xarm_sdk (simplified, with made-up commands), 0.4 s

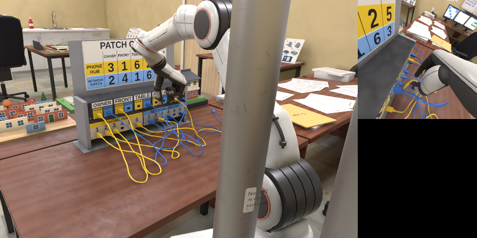R 787 48 163, 22 10 -97, 36 -93 -1, 9, tips 21 45 177, 22 88 178, 9 62 105, -14 57 94, -30 56 84. Base. Camera -305 305 508, 90 -26 -36, -27 -96 2
arm.set_servo_cartesian([786.5, 48.4, 162.9, -179.2, -13.9, 21.0])
arm.set_gripper_position(54)
arm.move_thumb(21.2, 44.8, 176.8)
arm.move_index(22.1, 87.6, 178.1)
arm.move_middle(9.1, 61.8, 105.1)
arm.move_ring(-14.1, 56.8, 93.5)
arm.move_little(-30.0, 55.6, 84.5)
base.move(0.0, 0.0, 0.0)

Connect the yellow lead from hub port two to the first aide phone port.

arm.set_servo_cartesian([735.1, 16.5, 149.2, -169.5, -12.0, 4.4])
arm.set_gripper_position(59)
arm.move_thumb(21.3, 44.2, 176.8)
arm.move_index(22.0, 88.9, 178.3)
arm.move_middle(8.7, 62.2, 105.8)
arm.move_ring(-14.4, 56.7, 93.9)
arm.move_little(-29.6, 55.6, 84.6)
base.move(0.0, 0.1, 0.0)
